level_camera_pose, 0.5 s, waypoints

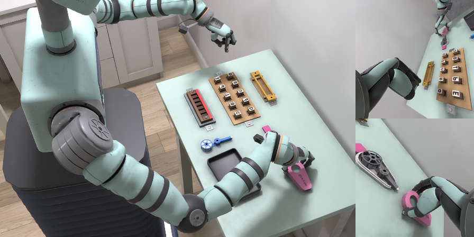R 276 1140 707, 0 100 0, 91 0 41, 47, tips 13 9 105, 18 68 105, 3 70 105. L 100 1025 1098, 24 97 -11, -87 26 42, 0, tips 18 -37 67, 15 -39 104, 6 -36 63. Base. Camera 1959, -5 78 62, 100 6 0
R569785427500600500591500541047t500500500i500500500m500500500 L525756525524597489413526542000t500500500i500500500m500500500 B500500500

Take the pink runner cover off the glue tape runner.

R569781428500600500591500541059t500494500i500507500m500506500 Li499499501
